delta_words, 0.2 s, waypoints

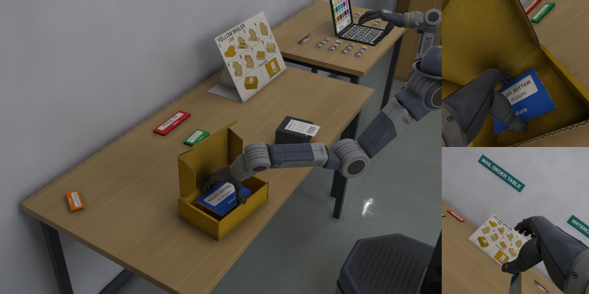R 595 713 1860, -68 71 17, -69 -70 18, 83, tips 15 -2 124, 21 96 126, 4 96 125, -12 97 122, -27 93 108. L 21 988 1174, -2 100 1, 79 2 -61, 96, tips 8 12 122, 21 -104 123, 3 -105 123, -13 -111 120, -30 -108 100. Base. Camera 1040, 0 57 82, 100 -1 0

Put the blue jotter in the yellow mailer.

R right 0 open 1t500500500i500500500m500500500r500500500l499504498 L down 22 tipaway 0 close 10t500492502i500505501m500507501r500499500l500499500 B500500500
